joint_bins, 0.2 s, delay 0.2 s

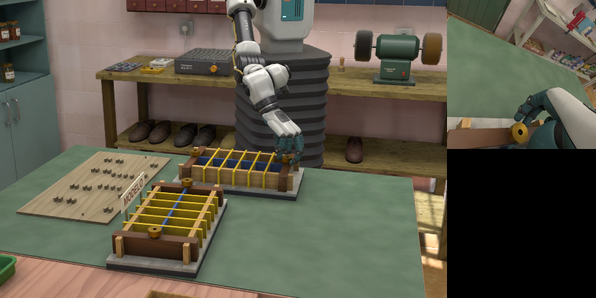R joints 41 6 62 25 -72 -34, 636 -227 87, 0 0 -100, 86 51 0, 33, tips 15 23 125, 24 71 126, 6 71 125, -10 41 66, -21 39 59. Torso joints 441. Base. Camera 2013 -785 640, -91 25 -34, 26 97 0

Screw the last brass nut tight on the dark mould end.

120 126 142 126 123 132 90 128 128 128 128 128 128 128 128 128 128 128 128 128 128 128 128 128 128 128
